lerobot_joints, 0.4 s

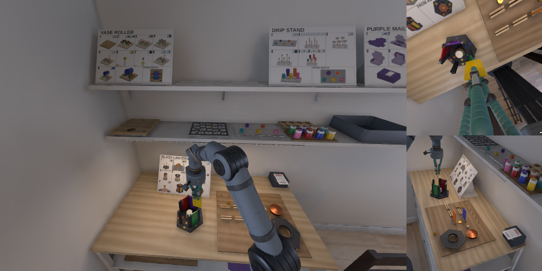R joints 5 -42 36 86 -19 68 4, 548 238 253, 0 0 -100, 25 -97 0, 9. Torso joints 855. Base. Camera 31 173 918, 88 5 -47, 5 -100 0
{"j1.pos": 4.6, "j2.pos": -41.8, "j3.pos": 36.3, "j4.pos": 85.9, "j5.pos": -18.7, "j6.pos": 67.6, "j7.pos": 4.0, "grip.pos": 7, "t1.pos": 855.0, "forward.pos": 0.0, "left.pos": 0.0, "turn_left.pos": 0.0}

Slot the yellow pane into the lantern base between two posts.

{"j1.pos": -3.0, "j2.pos": -41.4, "j3.pos": 38.7, "j4.pos": 81.1, "j5.pos": -19.7, "j6.pos": 70.6, "j7.pos": 13.8, "grip.pos": 0, "t1.pos": 854.9, "forward.pos": 0.0, "left.pos": 0.0, "turn_left.pos": 0.0}
